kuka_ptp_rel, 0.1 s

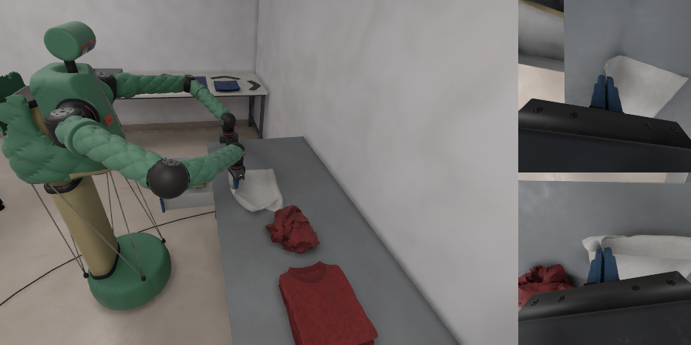R joints 93 49 -111 109 85 -71 47, 725 -231 960, 0 1 -100, -25 97 1, 2. L joints 79 39 -94 107 78 -82 -21, 731 111 962, 0 0 -100, 100 0 0, 2. Torso joints 783. Base. Camera 569 -1282 1814, 21 79 -58, 98 -21 5

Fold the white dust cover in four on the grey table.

R: PTP_REL {A1 0.54, A2 -0.57, A3 -0.19, A4 -1.42, A5 0.98, A6 0.03, A7 -0.54}
R: GRIP(3.4)
L: PTP_REL {A1 0.63, A2 -0.61, A3 -0.15, A4 -1.67, A5 0.70, A6 0.09, A7 -1.09}
L: GRIP(0.0)
